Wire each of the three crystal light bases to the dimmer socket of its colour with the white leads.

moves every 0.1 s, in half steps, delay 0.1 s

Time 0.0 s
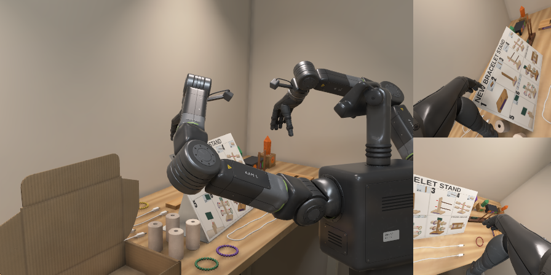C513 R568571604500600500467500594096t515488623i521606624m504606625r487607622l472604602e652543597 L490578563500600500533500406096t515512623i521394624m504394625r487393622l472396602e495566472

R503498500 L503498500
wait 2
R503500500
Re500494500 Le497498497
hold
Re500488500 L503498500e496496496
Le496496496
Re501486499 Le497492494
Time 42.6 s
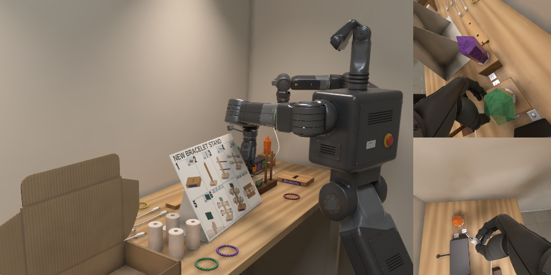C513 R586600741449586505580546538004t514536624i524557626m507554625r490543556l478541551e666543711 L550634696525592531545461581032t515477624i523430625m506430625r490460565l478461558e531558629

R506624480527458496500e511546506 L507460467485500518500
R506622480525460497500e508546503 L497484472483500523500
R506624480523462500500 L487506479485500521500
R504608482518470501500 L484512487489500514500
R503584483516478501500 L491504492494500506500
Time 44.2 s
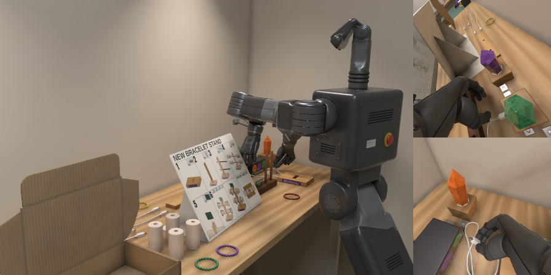C513 R588641735448585506556529577004t514536624i524557626m507554625r490543556l478541551e669559712 L548629689509598518550480584031t515476624i523430625m506430625r490460566l479461559e535554632

R496494499494498492500
R493492499487496482500
R486490500480496472500 L499498496
R486492500474494466500
R482490501472494463500
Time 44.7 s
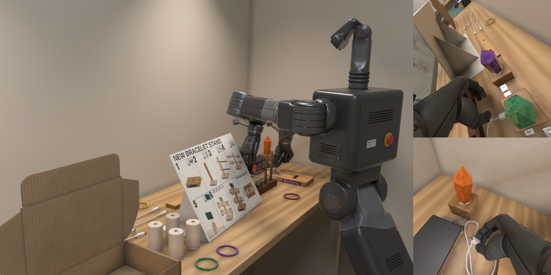C513 R586640735463593493559529575004t514536624i524557626m507554625r490543556l478541551e661557711 L548630689509598518550480584031t515476624i523430625m506430625r490460566l479461559e535554632

R482492501472494466500
R480496503477494475500
R482500504484496482500t504515495i498491497
R486498506493498490500
R487498504
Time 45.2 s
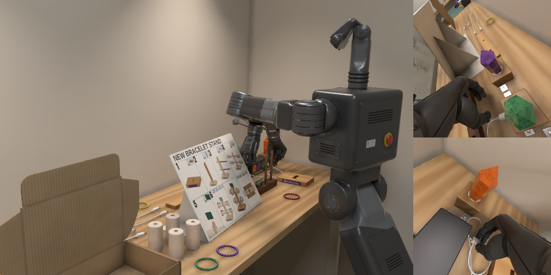C513 R582640736483595475562530573004t515536624i524557626m507554625r490543556l478541551e646558709 L548630689509598518550480584031t515476624i523430625m506430625r490460566l479461559e535554632

R490498504
R490498504
R492496506
R489496506
R487496507
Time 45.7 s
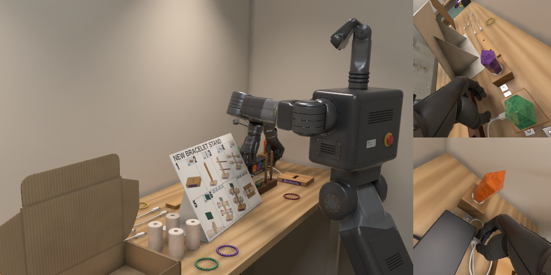C513 R581640738484596475562529573004t513537624i524557626m507554625r490543556l478541551e643559708 L548629689509598518550480584031t515476624i523430625m506430625r490460566l479461559e535554632

R484494507501500504500
hold
R489492503
Rt508513496i498490496
hold
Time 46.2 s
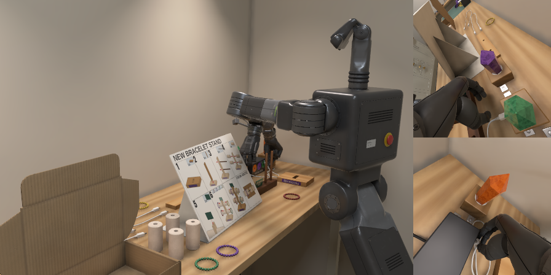C513 R579640739483595475562530573001t511539624i524556626m506552624r490543556l478541551e642559707 L548630689509598518550480584031t515476624i523430625m506430625r490460566l479461559e535554632

hold
Rt510517494i497488495m499494497
R494494500501500499500t510518493i497487495m499493497
Rt510519493
Rt511519493
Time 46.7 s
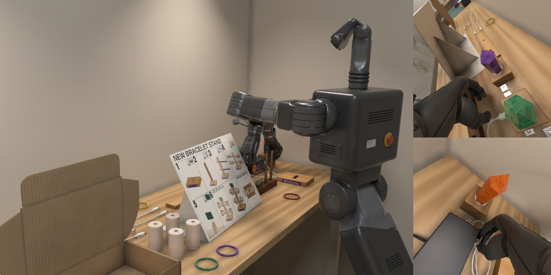C513 R579640738484596475562529573000t511539624i524556626m506551624r490543556l478541551e642559707 L548629689509598518550480584031t515476624i523430625m506430625r490460566l479461559e535554632

hold
hold
R493496504
R490496507
R489494506
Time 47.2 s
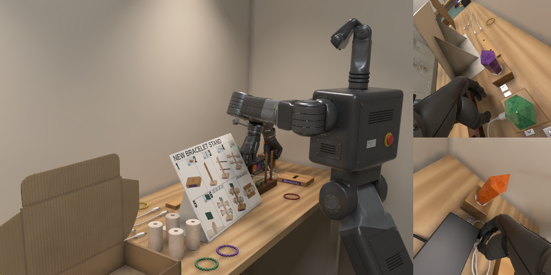C513 R579640739484596475562529573000t511539624i524556626m506551625r490543556l478541551e641560707 L548629689509598518550480584031t515476624i523430625m506430625r490460566l479461559e535554632

R490492504501500504500t513518493i497486494
hold
hold
hold
R489490503t515519493m500494496
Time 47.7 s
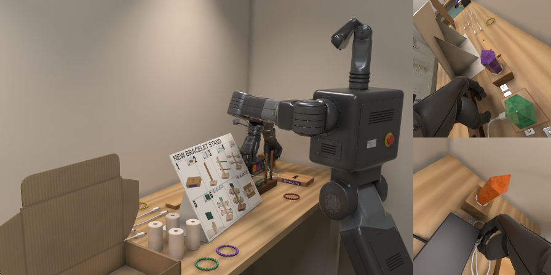C513 R579640739483595475562530573000t510539623i524556626m506551625r490543556l478541551e641560707 L548629689509598518550480584031t515476624i523430625m506430625r490460566l479461559e535554632

R486486503
hold
hold
Rm499492495
hold
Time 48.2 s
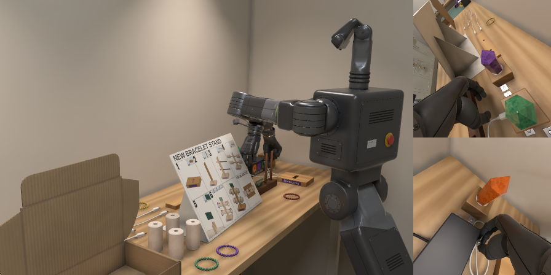C513 R578640739483595475562530573000t510539624i524556625m506552625r490543556l478541551e641559707 L548629689509598518550480584031t515476624i523430625m506430625r490460566l479461559e535554632

hold
R490492504
R492492506
hold
hold
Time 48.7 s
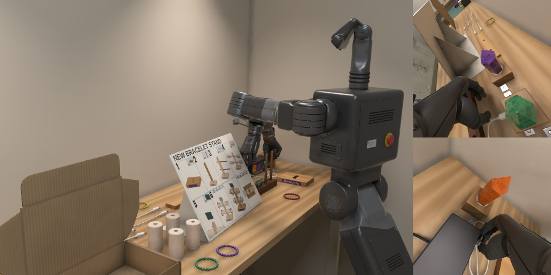C513 R578640739483595475561530573000t510539624i523555625m506552625r490543556l478541551e640559707 L548629689509598518550480584031t515476624i523430625m506430625r490460566l479461559e535554632

R497494500
R503496497503502500500
R508498494501502499500
R511500491
R510500493
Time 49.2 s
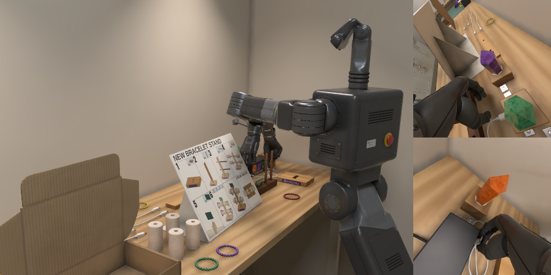C513 R579640738483595475562530573000t515538624i524557626m505548622r490543556l478541551e642559707 L548630689509598518550480584031t515476624i523430625m506430625r490460566l479461559e535554632

Rt511519492i497484494m500498499
R501496496t507518492
hold
Rt505516493i495481492
hold
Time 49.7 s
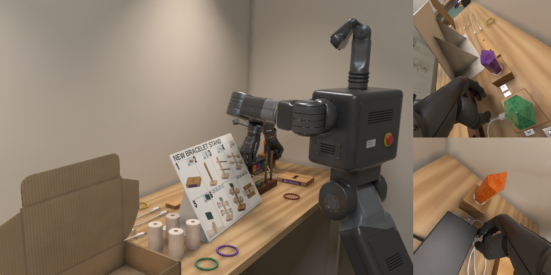C513 R580640738483596476562529573000t518540624i525560627m505545621r490543556l478541551e643559708 L548629689509598518550480584031t515476624i523430625m506430625r490460566l479461559e535554632

hold
R494496500
R492492503
R490492501
R493492501501498501500
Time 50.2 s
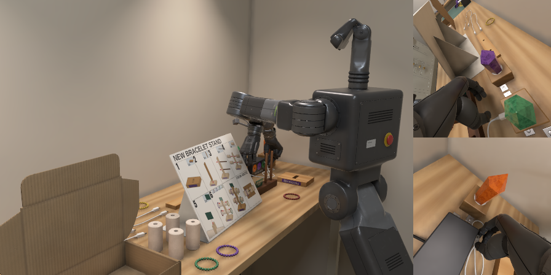C513 R579640739483596475562529572000t518539624i524559626m505545621r490543556l478541551e642559707 L548629689509598518550480584031t515476624i523430625m506430625r490460566l479461559e535554632

Rt505517494i496482493
hold
hold
R492496503t505518493
R489494506t505520492m500499499
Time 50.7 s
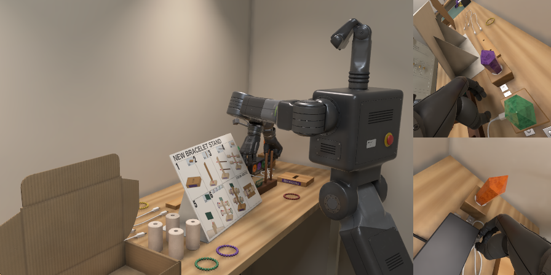C513 R579639739483596476562530573000t517539624i523559626m505545621r490543556l478541551e642559707 L548629689509598518550480584031t515476624i523430625m506430625r490460566l479461559e535554632

R490494504i498481492
Rt504519492
R501498496
R503500494500500500500i496483493
R506500491i495482492
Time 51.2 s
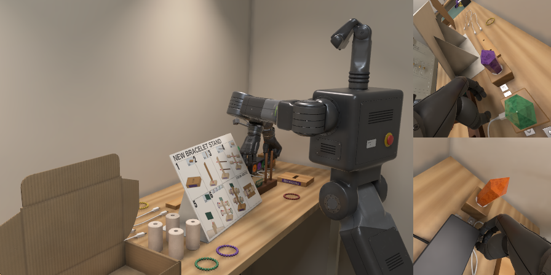C513 R579639739483595476562530573000t516540624i526558626m506545620r490543556l478541551e641559707 L548629689509598518550480584031t515476624i523430625m506430625r490460566l479461559e535554632

R510500490
hold
hold
R501498496
hold
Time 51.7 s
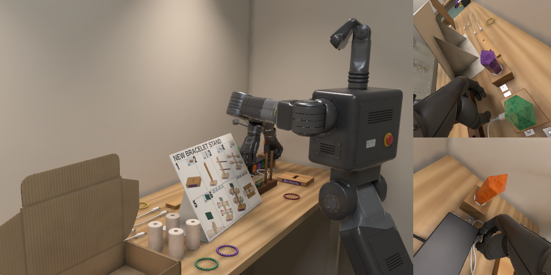C513 R580640738483595475562530573000t516540624i525559626m506545620r490543556l478541551e643559708 L548629689509598518550480584031t515476624i523430625m506430625r490460566l479461559e535554632

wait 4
R499498496
hold
hold
hold
R527490487506498497500t504514495i496484494m500501501
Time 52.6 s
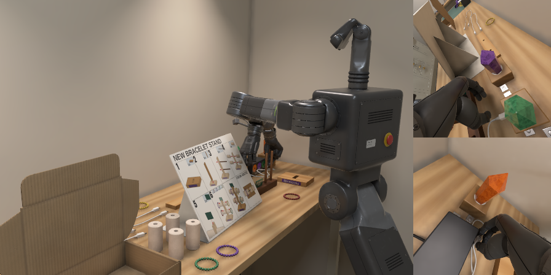C513 R580640738483595475562530573000t516540624i525559626m506545620r490543556l478541551e643559707 L548629689509598518550480584031t515476624i523430625m506430625r490460566l479461559e535554632

R552484479511496494500t503511497i496485495m500502502
R575480481516494493500t503509497i496487495m500503502
R579484488516492493500t503508497e559470514
R583490495514492491500t502508497i497489496m500503501
R583494498510494493500
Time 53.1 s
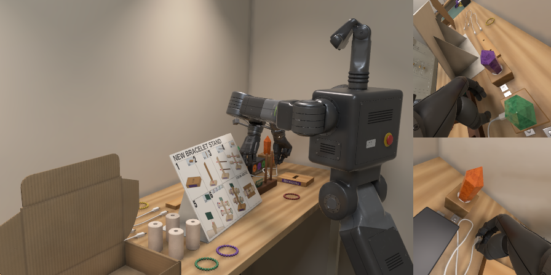C513 R595637736489598485559519578001t516537624i524557626m506548622r490543556l478541551e658552711 L548630689509598518550480584031t515476624i523430625m506430625r490460566l479461559e534555632

R582494500507496496500
R581500498i498491497
R569514507t502508498m500501501
R554526517
R518532527
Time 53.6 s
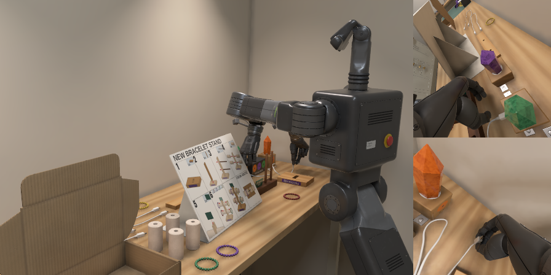C513 R614639737491599489558514580002t515537624i524558626m505550623r490543556l478541551e674551712 L548629689509598518550480584031t515476624i523430625m506430625r490460566l479461559e534555632

R486532531
R466526531
R462520527t503507498
R463512523
R469510517
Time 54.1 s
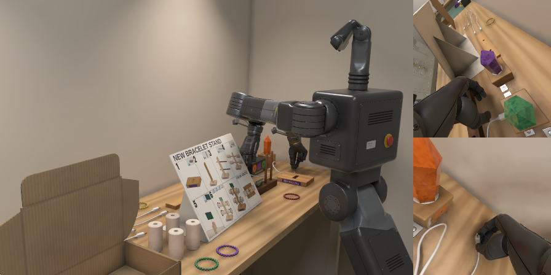C513 R610646745492599488558514580002t515537625i524558626m505550623r490543556l478541551e665556712 L548630689509598518549480585031t515476624i523430625m506430625r490460566l479461559e534555631

R482504510
hold
Rt501509498m501503502
hold
hold
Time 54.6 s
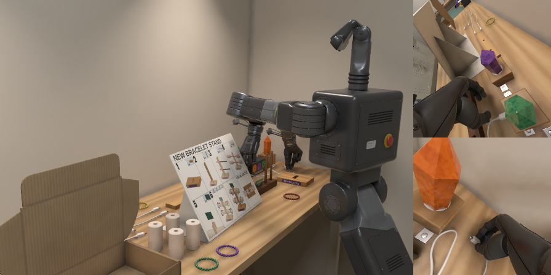C513 R607647747492599489558514580002t515536625i524558626m506549623r490543556l478541551e662557712 L548629689509598518550480584031t515476624i523430625m506430625r490460566l479461559e534555632

hold
hold
Rt501505499i499495499m500502501
Rt501500500i500500501m499500500
Rt500499500i500501500m500501500
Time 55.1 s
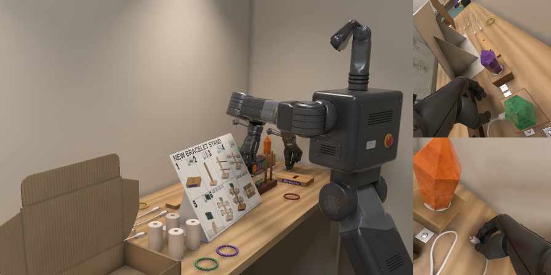C513 R607647747492599489558514580002t515536625i524558626m506549623r490543556l478541551e662557712 L548629689509598518550480584031t515476624i523430625m506430625r490460566l479461559e534555632

Rt500498500i500502499m500502500
Rt500498500i500502499m501504501
Rt500498500i500503500m501505501
Rt500494499i500507499m501514502r500498504l500500502
Rt500490499i500511499m501524503l500499503
